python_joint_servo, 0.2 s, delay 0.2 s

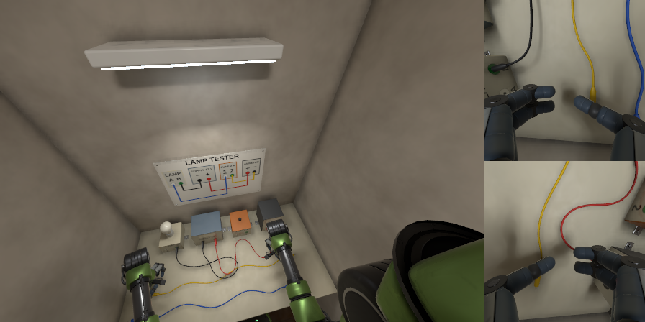R joints 2 -12 101 -13 -113 -25, 365 -245 922, 22 5 -98, 91 36 22, 24, tips 0 -21 130, 12 20 130, -12 20 131. L joints 19 -9 99 -15 -111 -41, 367 321 923, 22 -11 -97, -92 32 -24, 25, tips 0 21 129, 12 -20 131, -12 -20 130. Torso joints 831. Base. Camera 113 -18 1843, 72 -16 -68, -22 -98 0
right.servo_j([0.037, -0.210, 1.764, -0.225, -1.977, -0.445])
right.gripper.move(0.024)
right.move_thumb(0.000, -0.021, 0.130)
right.move_index(0.012, 0.020, 0.130)
right.move_middle(-0.012, 0.020, 0.131)
left.servo_j([0.327, -0.161, 1.724, -0.267, -1.931, -0.724])
left.gripper.move(0.025)
left.move_thumb(0.000, 0.021, 0.129)
left.move_index(0.012, -0.020, 0.131)
left.move_middle(-0.012, -0.020, 0.130)
torso.move(0.831)
base.move(0.000, 0.000, 0.000)

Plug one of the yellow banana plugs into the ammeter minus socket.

right.servo_j([0.362, -0.162, 1.630, -0.224, -1.966, -0.426])
left.servo_j([0.396, -0.179, 1.646, -0.232, -1.965, -0.426])
left.move_index(0.012, -0.021, 0.130)
left.move_middle(-0.012, -0.020, 0.131)
